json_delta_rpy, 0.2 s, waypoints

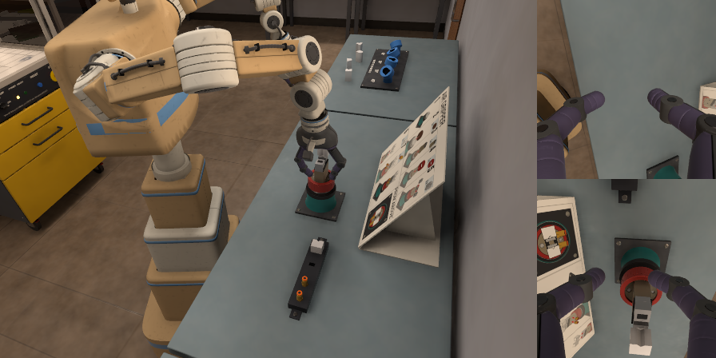R 469 -265 190, 10 8 -99, -94 35 -7, 40, tips 0 -28 146, 0 28 146. L 451 241 180, 40 -3 -91, 85 -36 39, 40, tips 0 28 146, 0 -28 147. Base. Camera 400 -981 780, -6 76 -64, 100 2 -7

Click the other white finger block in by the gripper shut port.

{"right": {"position": {"x": -6.8, "y": -42.0, "z": -25.4}, "rotation": {"roll": 1.1, "pitch": -0.3, "yaw": 0.0}, "thumb": {"thumb_x": 0.0, "thumb_y": 0.5, "thumb_z": 0.0}, "index": {"index_x": 0.0, "index_y": 0.1, "index_z": -0.1}}, "left": {"position": {"x": 0.1, "y": 0.0, "z": -0.1}, "index": {"index_x": 0.0, "index_y": -0.2, "index_z": 0.0}}, "base": {"forward": 0.0, "left": 0.1, "turn_left": 0.0}}
